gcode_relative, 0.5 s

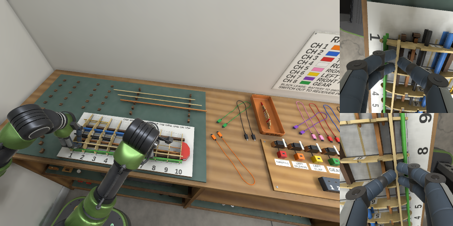R 451 -318 67, -6 1 -100, -98 -21 5, 0, tips 0 -9 146, 12 8 148, -12 9 146. L 386 -26 72, -6 1 -100, 98 21 -5, 0, tips 0 10 145, 12 -8 147, -12 -8 146. Base. Camera 224 -458 650, 59 17 -79, 33 -94 4

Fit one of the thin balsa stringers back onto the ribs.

T1 G91 G1 X-0.3 Y-0.2 Z-1.5 A0.0 B0.0 C0.0 S0.0
T2 G91 G1 X0.5 Y-0.2 Z-2.2 A0.0 B0.0 C0.0 S0.0
